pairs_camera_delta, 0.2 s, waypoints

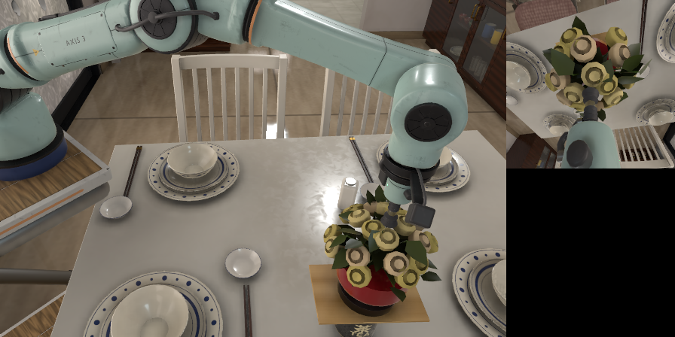R 205 80 572, 0 77 63, -100 5 -7, 0. Camera 734, 1 -77 -64

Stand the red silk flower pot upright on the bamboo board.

position x=+0 y=+2 z=+2 rotation rx=+0.0 ry=-0.1 rz=+0.1 grip=+40
